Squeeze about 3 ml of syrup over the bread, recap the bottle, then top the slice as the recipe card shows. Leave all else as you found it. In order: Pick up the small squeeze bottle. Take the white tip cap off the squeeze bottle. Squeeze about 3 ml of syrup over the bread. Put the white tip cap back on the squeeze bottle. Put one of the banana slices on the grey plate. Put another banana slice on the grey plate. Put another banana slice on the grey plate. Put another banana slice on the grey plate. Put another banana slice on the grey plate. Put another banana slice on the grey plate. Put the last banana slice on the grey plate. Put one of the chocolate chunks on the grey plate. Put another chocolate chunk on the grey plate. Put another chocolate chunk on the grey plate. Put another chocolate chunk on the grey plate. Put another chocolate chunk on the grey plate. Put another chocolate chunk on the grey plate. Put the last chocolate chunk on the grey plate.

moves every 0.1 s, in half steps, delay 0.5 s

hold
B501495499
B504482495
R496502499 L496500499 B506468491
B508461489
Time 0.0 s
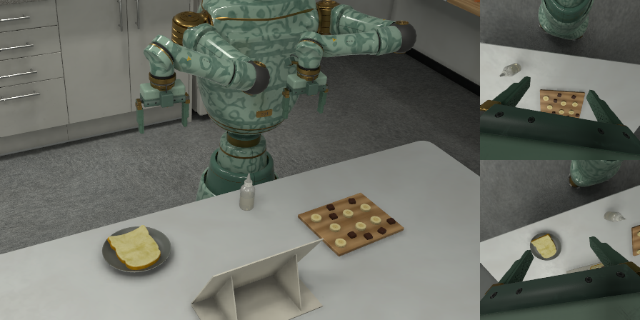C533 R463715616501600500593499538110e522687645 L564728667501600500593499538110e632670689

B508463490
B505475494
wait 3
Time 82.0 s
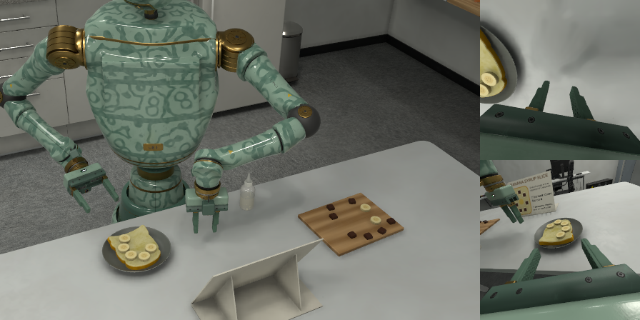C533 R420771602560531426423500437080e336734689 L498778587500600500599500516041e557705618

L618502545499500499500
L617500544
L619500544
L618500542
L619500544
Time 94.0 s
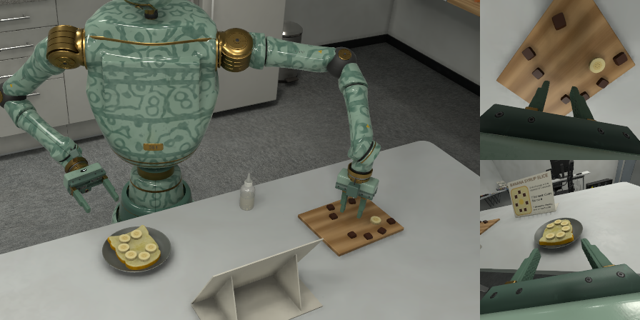C533 R420771602560531426422500437080e336734689 L608778615499600500588501453041e588686673

hold
hold
hold
hold
L497500500
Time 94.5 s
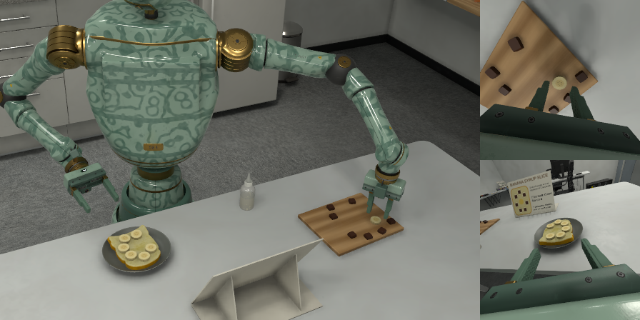C533 R420771602560531426422500437080e336734689 L621781617500600500588500452041e587689669

hold
hold
hold
L500512500
L501524501
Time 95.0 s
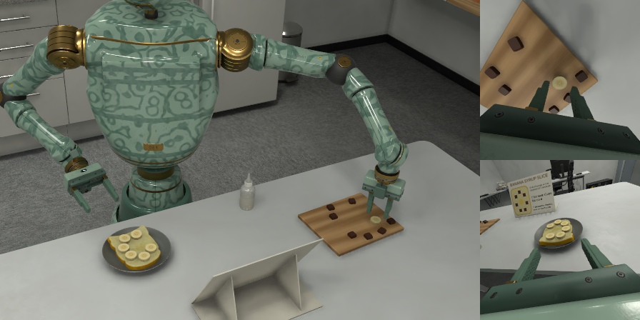C533 R420771602560531426422500437080e336734689 L621781617500600500588500452041e587689669

L501528501
L499524501
L499516501
L500510500500500500488
hold
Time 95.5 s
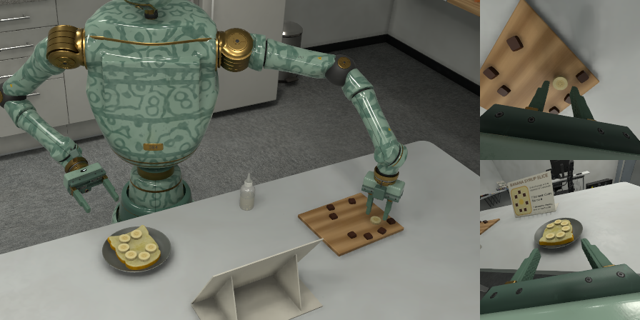C533 R420771602560531426422500437080e336734689 L621782617500600500588500452041e587690669

hold
hold
L499496501
L499480501500498500500
L493460499500494500500
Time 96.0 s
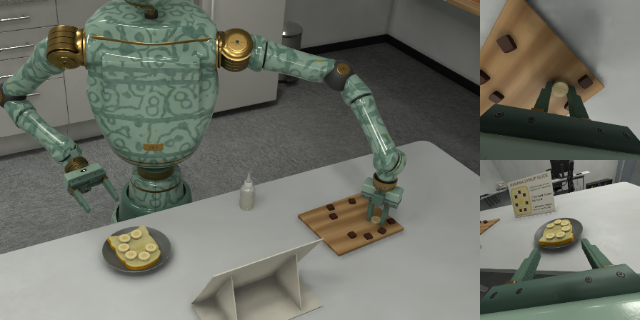C533 R420771602560531426422500437080e336734689 L621787617500600500588500452029e586693666

L456450491500488500500
L418452481500482500500
L391468477500480500500
L378488473499482501500
L372498473500482503500
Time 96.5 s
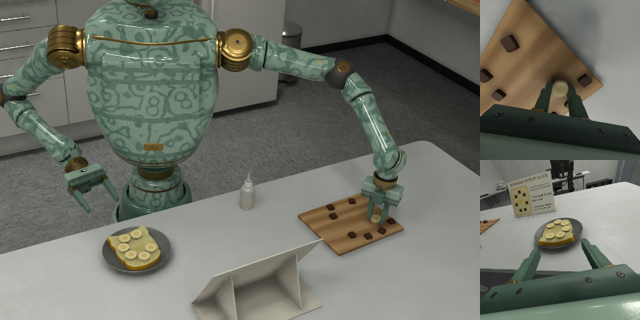C533 R420771602560531426422500437080e336734689 L621785617500600500588500453029e587692667

L371500475501480501500
L370500474501480501500
L372500473500482503500e497514460
L372500473500482503500e494518452
L375498473501480501500
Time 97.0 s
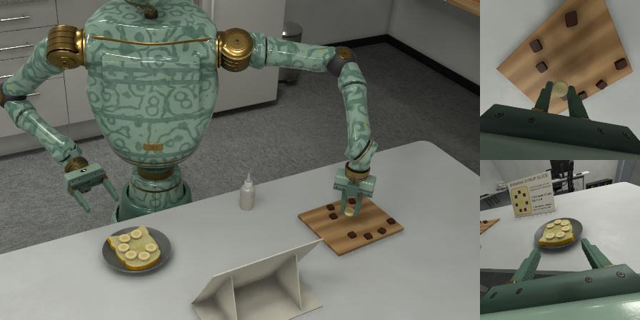C533 R420771602560531426422500437080e336734689 L596777612501600500595499468029e588685674

L374500475501480501500
L372498473499480501500
L372498473501480501500
L374500475501480501500
L375500476501482501500
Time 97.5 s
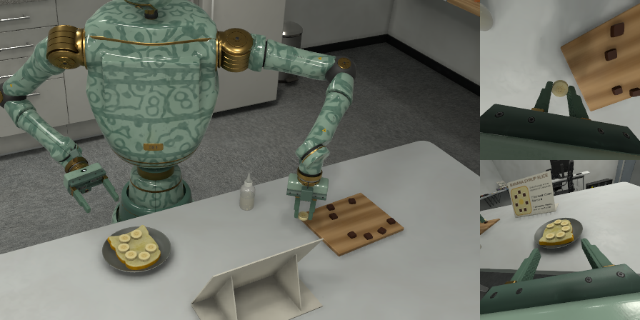C533 R420771602560531426422500437080e336734689 L557777604501600500599499487029e586691662

L375498476500482500500e441526409
L374498475499480501500e429522406
L375498473500480503500
L375498473501480501500
L372498473500482500500
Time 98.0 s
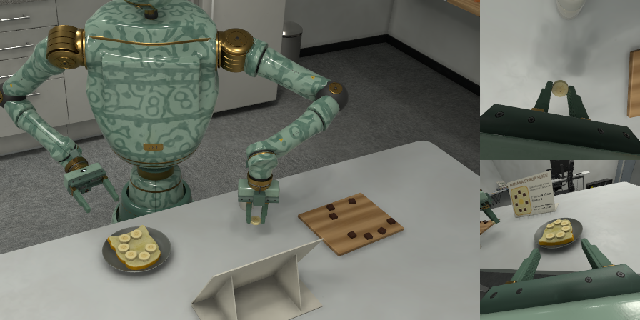C533 R420771602560531426422500437080e336734689 L526777597501600500600499504029e579699644

L374500475500482500500
L374498475499482501500
L377498475499482501500
L384502476499484501500
L412508481500486503500
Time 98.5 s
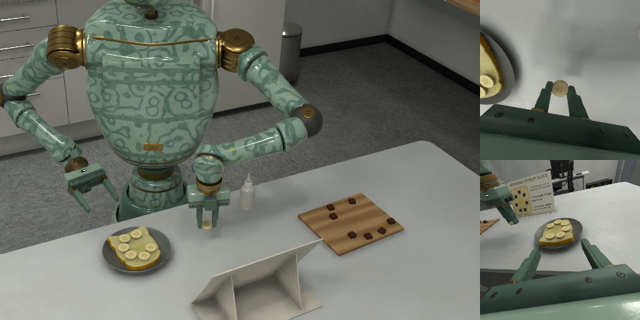C533 R420771602560531426422500437080e336734689 L492777589501600500598499521029e558706620

L446512489500488503500
L476508496
hold
hold
hold
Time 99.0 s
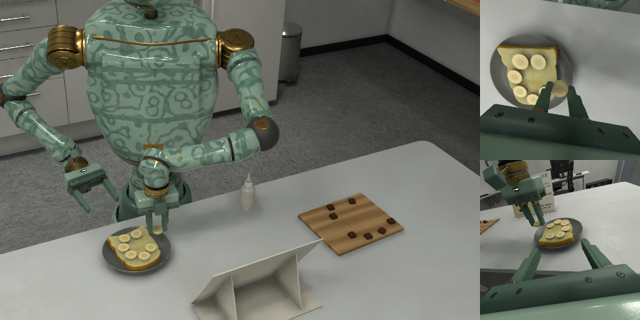C533 R420771602560531426422500437080e336734689 L459777582501600500593499537029e528708604

hold
hold
L503500500
hold
hold
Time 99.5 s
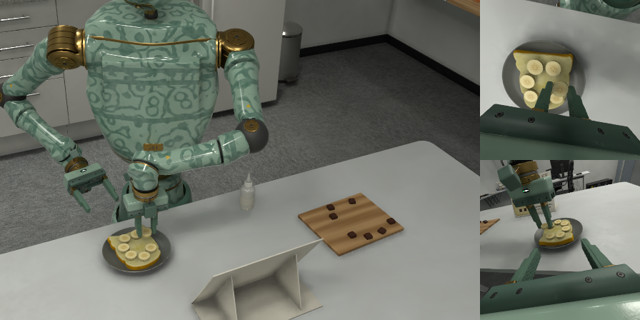C533 R420771602560531426422500437080e336734689 L454779581500600500591500541029e521709604

L500498500
hold
L500500500
L500510500
L500522500
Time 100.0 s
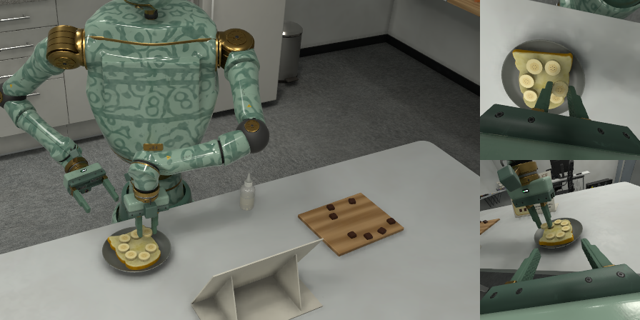C533 R420771602560531426422500437080e336734689 L455779581500600500591500541029e522710604

L500526500
L499522501
L499514501
L499508501500500500506
hold
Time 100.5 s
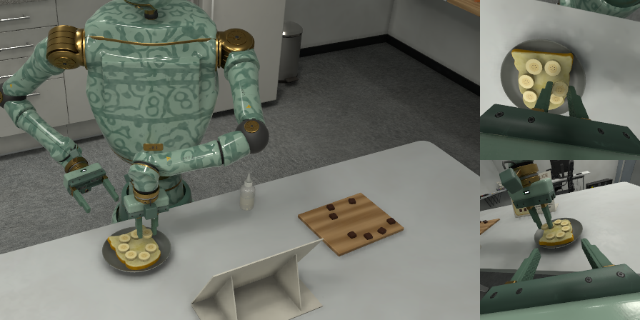C533 R420771602560531426422500437080e336734689 L455780581500600500591500541029e521710604

L500500500
hold
L500496500
L504480501
L514464505
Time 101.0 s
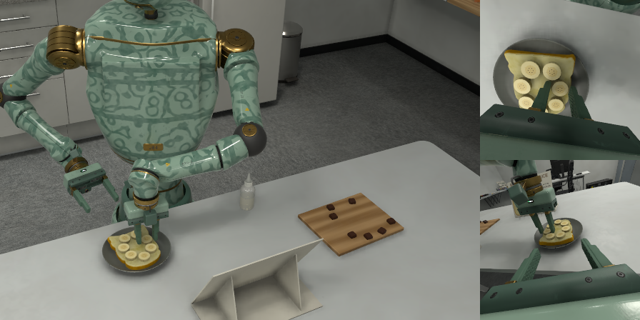C533 R420771602560531426422500437080e336734689 L455785581500600500591500541035e520713605

L551466516500498500500
L592478526500498500496
L616490532
L622496535
L622500535501498499500
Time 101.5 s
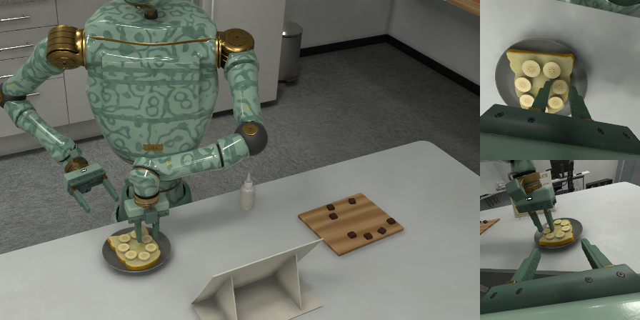C533 R420771602560531426422500437080e336734689 L455782581500600500591500541035e521712605

L624502536
L624502536501498499500
L624500536
L622500535
L622500535499498499500
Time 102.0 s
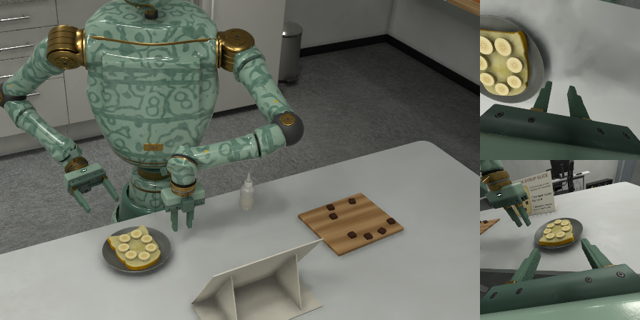C533 R420771602560531426423500437080e336734689 L482778589499600500591501541031e545707611

L622500535
L619502535
L621500534501498499500
L621500534
L621500534
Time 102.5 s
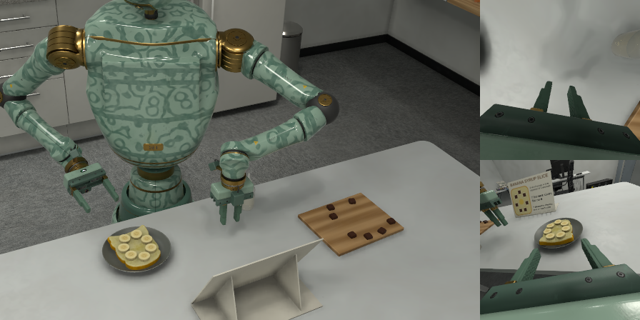C533 R420771602560531426423500437080e336734689 L515778599500600500590500543031e571702632

L619500535
L621500534499498499500
L622500535
L619502535
L611504532
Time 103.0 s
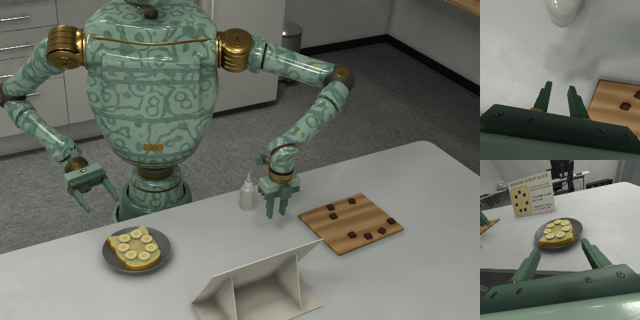C533 R420771602560531426423500437080e336734689 L548778608500600500590500544031e585693659

L581510523501498499500
L550516515
L521512507
hold
L500498500
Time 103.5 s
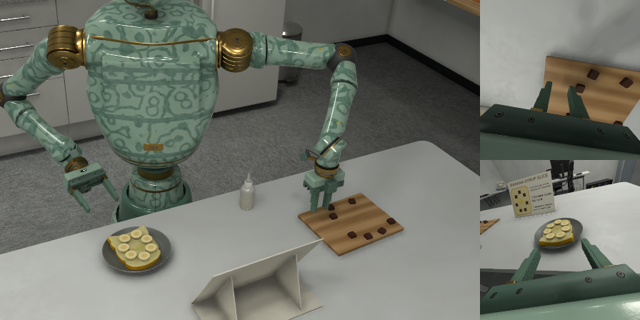C533 R420771602560531426423500437080e336734689 L580778618500600500589500545031e588684677

hold
hold
hold
hold
L497500500
